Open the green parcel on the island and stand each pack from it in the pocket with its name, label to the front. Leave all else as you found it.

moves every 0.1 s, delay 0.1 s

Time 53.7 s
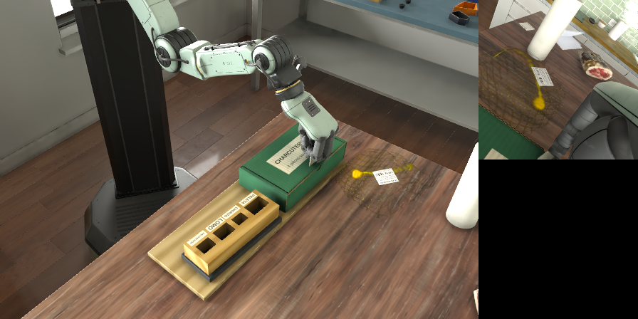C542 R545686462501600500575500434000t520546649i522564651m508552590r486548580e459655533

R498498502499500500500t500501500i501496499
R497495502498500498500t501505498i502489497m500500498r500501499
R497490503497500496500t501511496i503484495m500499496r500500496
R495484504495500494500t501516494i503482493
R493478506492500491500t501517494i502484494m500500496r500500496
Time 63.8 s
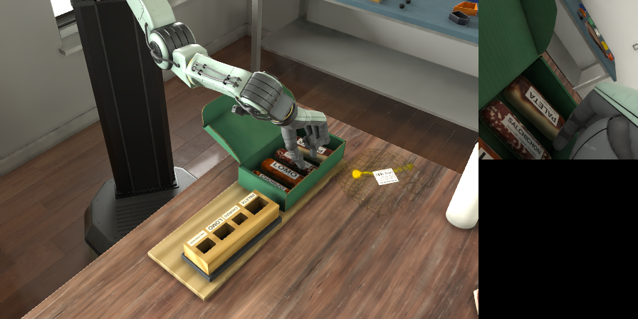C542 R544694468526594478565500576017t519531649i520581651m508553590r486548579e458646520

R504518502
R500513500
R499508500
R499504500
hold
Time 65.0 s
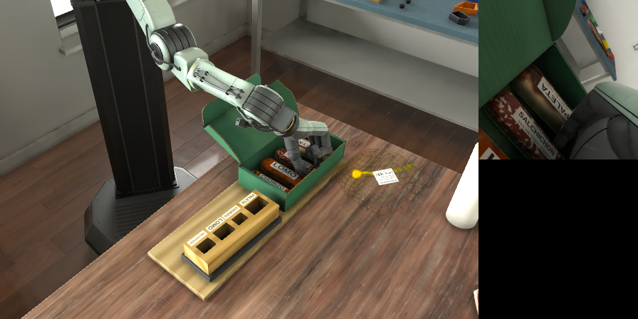C542 R546701469527593477565500576023t519527649i519586650m508553590r486548579e458647521

hold
hold
hold
R499501500
R499503500
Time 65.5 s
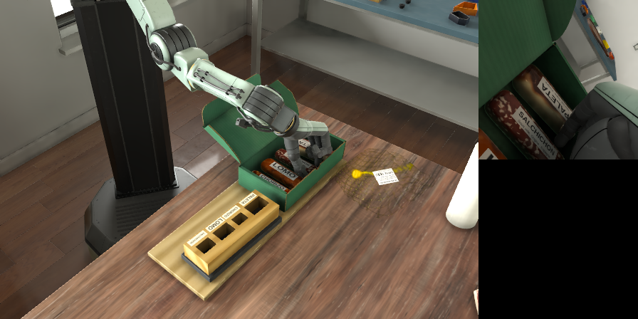C542 R546701468527593477565500576025t519525649i519586650m508553590r486548579e458647521

R500504500
R500504500
hold
R500503500t501500500
Ri500501499
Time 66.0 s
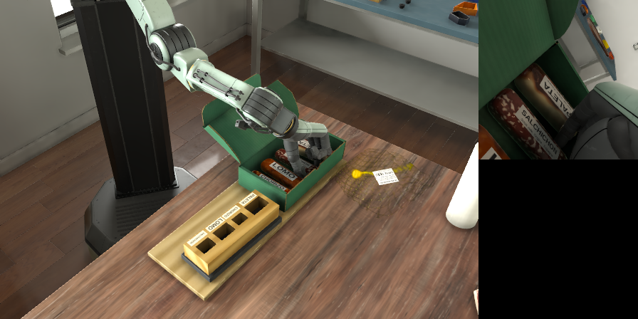C542 R545702468528593477565500576024t519526649i520585650m508553590r486548579e458647521

hold
R500502501i500502500
Ri500503500
Rt500501500i500502501
Rt500505500i500497500
Rt500508500i501493501
Rt500511500i501490500
Rt500502500i500498500m500500499
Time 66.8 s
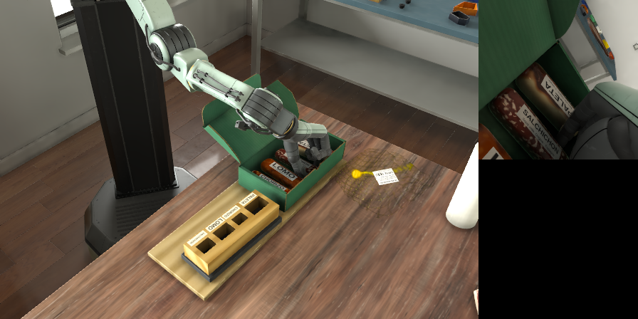C542 R545702468528593477565500576017t520531649i520581650m508553590r486548579e458647521

Rt500502499i500498499m500500497r500501498
Rm500499496r500500497
Rt500506499i501494499m500500496r500500496
Rm500500496r500500497
hold
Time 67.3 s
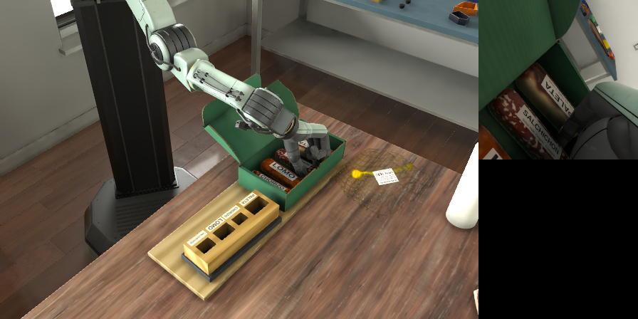C542 R546702468528593477565500576015t519532649i520580650m508553585r486549575e458647521

Rm500500498r500501498
hold
hold
R500495500500500501500
R499488501501500502500
R499476501502500503500
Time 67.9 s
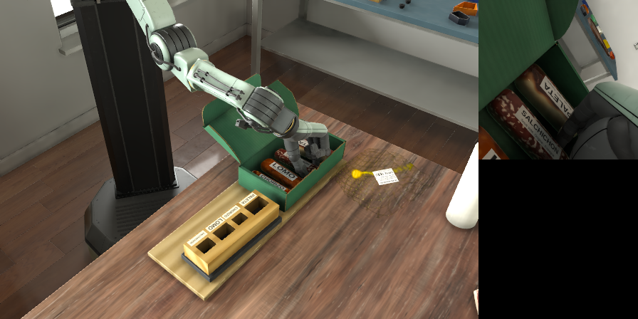C542 R545700469526594477565500576015t519532649i520580650m508553583r486550573e458646521

R498467502504500504500
R495461503505501506500
R491458503506501507500
R490453497507501508500
R489450488507501508500
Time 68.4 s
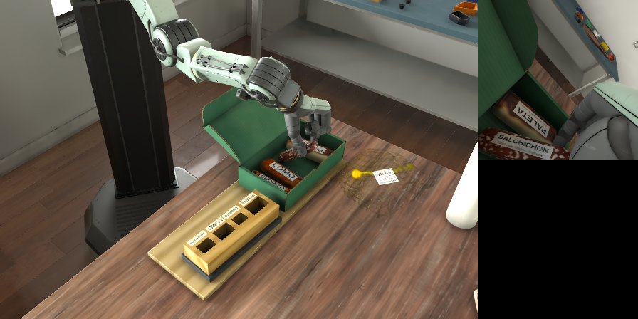C542 R541679470516598486566500575015t519532649i520580650m508553583r486550573e462639516

R486453479506501507500
R481459473505501506500
R476468468502501502500
R472476465499501499500
R468483463497501496500
